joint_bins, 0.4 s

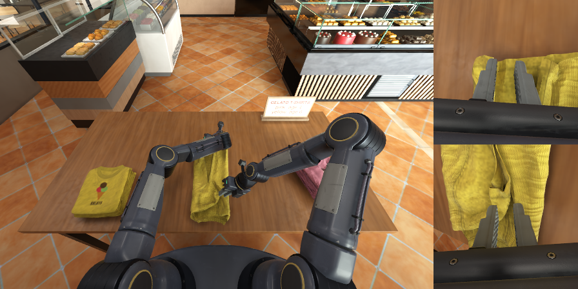R joints 11 55 17 115 -9 10 2, 406 -31 852, 3 54 -84, 9 -84 -53, 18. L joints -1 95 45 46 -126 67 57, 736 49 842, 63 36 -69, 0 -88 -47, 20. Torso joints 582. Base. Head 0 49. Camera 53 -2 1593, 66 0 -75, 0 -100 0

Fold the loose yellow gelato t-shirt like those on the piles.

72 101 93 131 122 142 177 102 145 104 155 160 152 137 125 69 127 128 128 128 128 128
